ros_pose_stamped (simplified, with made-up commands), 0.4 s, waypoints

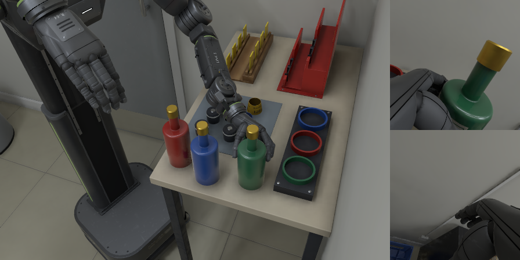R 564 -175 489, 0 0 -100, 100 0 0, 81, tips 13 -10 103, 18 89 104, 3 90 105, -11 90 102, -24 88 86. L 631 121 100, 51 -75 -42, -83 -56 0, 71, tips 13 2 105, 18 -82 106, 3 -80 105, -10 -78 102, -23 -76 91. Base. Camera 984 -358 823, -53 45 -72, 71 69 -9
right_pose: {position: {x: 0.5641, y: -0.1752, z: 0.4895}, orientation: {x: -0.707, y: -0.707, z: 0.001, w: 0.001}}
right_gripper: {position: 0.0806}
right_thumb: {thumb_x: 0.0125, thumb_y: -0.0104, thumb_z: 0.1033}
right_index: {index_x: 0.0178, index_y: 0.0890, index_z: 0.1043}
right_middle: {middle_x: 0.0033, middle_y: 0.0896, middle_z: 0.1053}
right_ring: {ring_x: -0.0105, ring_y: 0.0899, ring_z: 0.1022}
right_little: {little_x: -0.0237, little_y: 0.0878, little_z: 0.0858}
left_pose: {position: {x: 0.6312, y: 0.1210, z: 0.1001}, orientation: {x: 0.745, y: -0.396, z: 0.475, w: 0.250}}
left_gripper: {position: 0.0706}
left_thumb: {thumb_x: 0.0128, thumb_y: 0.0024, thumb_z: 0.1045}
left_index: {index_x: 0.0176, index_y: -0.0818, index_z: 0.1056}
left_middle: {middle_x: 0.0034, middle_y: -0.0798, middle_z: 0.1054}
left_ring: {ring_x: -0.0104, ring_y: -0.0784, ring_z: 0.1020}
left_little: {little_x: -0.0233, little_y: -0.0762, little_z: 0.0913}
base: {forward: 0.0000, left: 0.0000, turn_left: 0.000}

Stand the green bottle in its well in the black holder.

right_pose: {position: {x: 0.5637, y: -0.1753, z: 0.4897}, orientation: {x: -0.707, y: -0.707, z: 0.001, w: 0.001}}
left_pose: {position: {x: 0.6304, y: 0.1205, z: 0.1024}, orientation: {x: 0.746, y: -0.395, z: 0.475, w: 0.249}}
left_gripper: {position: 0.0501}
left_thumb: {thumb_x: 0.0159, thumb_y: -0.0452, thumb_z: 0.0959}
left_index: {index_x: 0.0166, index_y: -0.0562, index_z: 0.1054}
left_middle: {middle_x: 0.0034, middle_y: -0.0663, middle_z: 0.1039}
left_ring: {ring_x: -0.0104, ring_y: -0.0718, ring_z: 0.1020}
left_little: {little_x: -0.0228, little_y: -0.0775, little_z: 0.0910}
